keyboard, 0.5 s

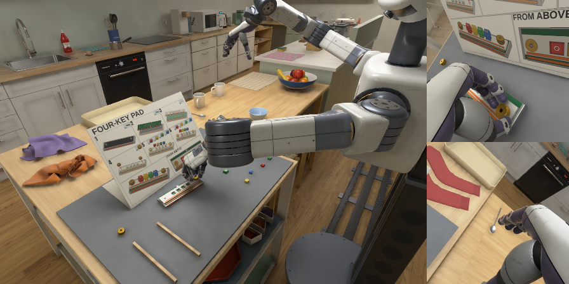R 94 232 1065, 0 100 0, -83 0 56, 96, tips 15 -12 123, 21 106 124, 4 106 125, -13 107 122, -28 104 102. L -83 587 702, 0 100 1, 97 0 26, 19, tips 16 -30 124, 24 -64 125, 6 -64 125, -10 -43 56, -22 -42 52. Base. Camera 633, -1 53 85, 100 3 0

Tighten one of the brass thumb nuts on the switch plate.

L> a1 f1 w1 q58 x1 thumb -1 4 1 index 0 3 1 middle 0 2 1 ring 1 2 11 little 1 3 8
